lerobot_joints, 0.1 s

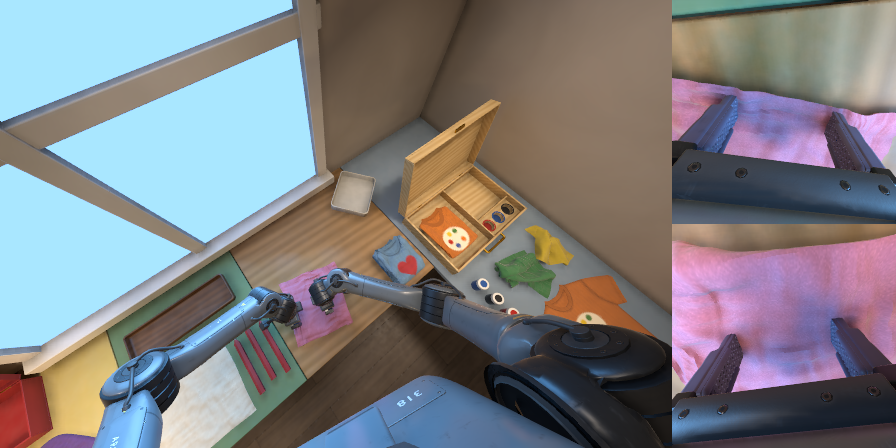R joints 14 10 -56 71 -42 -64 6, 308 -17 13, 0 0 -100, -100 4 0, 94. L joints 44 23 -102 78 -48 -35 44, 313 113 14, 0 1 -100, 100 -4 0, 92. Torso joints 637. Base. Head -25 67. Camera 213 -24 966, 36 -17 -92, -42 -91 0
{"right_j1.pos": 13.6, "right_j2.pos": 9.7, "right_j3.pos": -56.0, "right_j4.pos": 70.8, "right_j5.pos": -41.8, "right_j6.pos": -64.3, "right_j7.pos": 5.9, "right_grip.pos": 100, "left_j1.pos": 43.6, "left_j2.pos": 23.1, "left_j3.pos": -102.1, "left_j4.pos": 78.1, "left_j5.pos": -48.4, "left_j6.pos": -34.6, "left_j7.pos": 44.2, "left_grip.pos": 97, "t1.pos": 636.6, "forward.pos": 0.0, "left.pos": 0.0, "turn_left.pos": 0.0, "pan.pos": -24.6, "tilt.pos": 66.6}

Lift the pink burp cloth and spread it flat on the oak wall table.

{"right_j1.pos": 12.9, "right_j2.pos": 8.7, "right_j3.pos": -54.4, "right_j4.pos": 69.9, "right_j5.pos": -40.1, "right_j6.pos": -65.4, "right_j7.pos": 8.3, "right_grip.pos": 100, "left_j1.pos": 45.3, "left_j2.pos": 22.0, "left_j3.pos": -103.3, "left_j4.pos": 75.8, "left_j5.pos": -48.3, "left_j6.pos": -32.2, "left_j7.pos": 38.7, "left_grip.pos": 98, "t1.pos": 636.2, "forward.pos": 0.1, "left.pos": 0.0, "turn_left.pos": 0.0, "pan.pos": -24.6, "tilt.pos": 66.6}
